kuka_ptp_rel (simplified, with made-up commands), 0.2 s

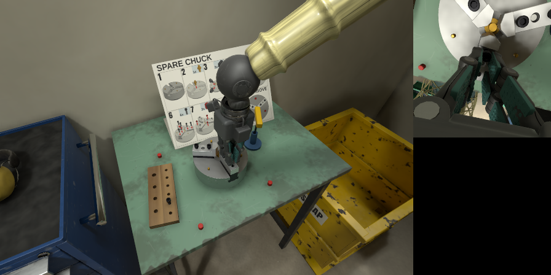R joints 136 38 34 126 -71 -52 -110, 594 -183 133, 1 3 -100, -10 -99 -3, 12. Torso joints 654. Camera 297 52 582, 61 -34 -71, -52 -85 -4

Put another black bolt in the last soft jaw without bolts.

PTP_REL {A1 -0.36, A2 -0.20, A3 -0.19, A4 0.02, A5 -0.42, A6 0.45, A7 0.30}
GRIP(0.0)
